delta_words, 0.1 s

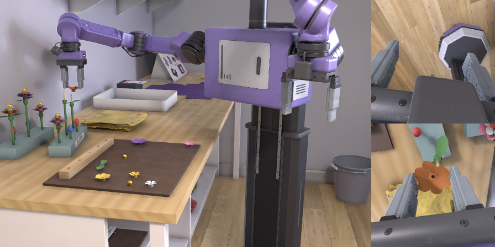R -407 283 1615, 0 100 0, -99 0 17, 47. L 269 229 965, 0 100 0, -74 0 67, 94. Base. Camera 484, 0 26 97, 100 0 0

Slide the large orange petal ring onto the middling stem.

R left 9 down 7 near 4 tipaway 0 close 1 L right 0 B500500500
